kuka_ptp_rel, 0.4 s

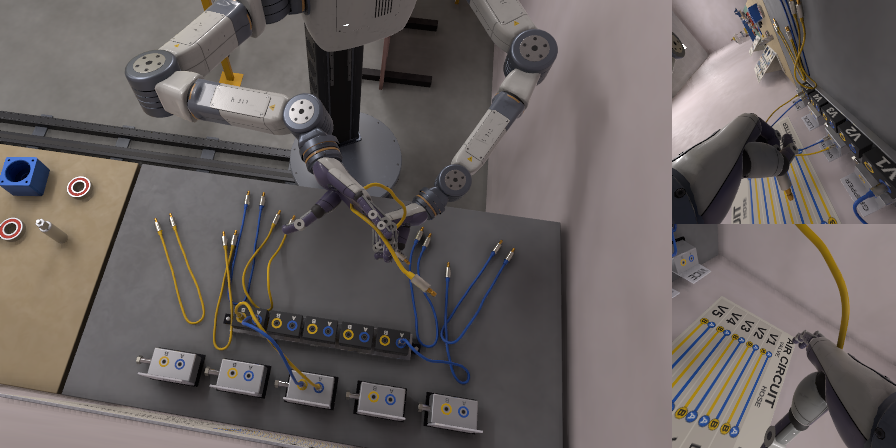R joints 106 54 -90 102 26 -52 -9, 714 -296 452, 79 -60 -12, 61 79 6, 96, tips 15 -36 107, 21 129 108, 4 130 109, -12 129 105, -30 124 85. L joints 84 9 -101 66 7 13 -3, 686 -179 179, 81 -53 -24, 55 83 2, 0, tips 35 -64 103, 21 -42 64, 5 -41 64, -10 -38 58, -22 -37 54. Torso joints 710. Base. Camera 962 -377 1184, -36 12 -92, 34 94 -1

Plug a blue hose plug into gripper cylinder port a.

R: PTP_REL {A1 3.46, A2 0.41, A3 -1.79, A4 -2.66, A5 19.36, A6 -1.79, A7 -4.20}
L: PTP_REL {A1 0.11, A2 0.06, A3 -0.02, A4 0.15, A5 0.02, A6 -0.08, A7 0.05}
L: SET_thumb({thumb_x 0.0, thumb_y -0.6, thumb_z -0.9})
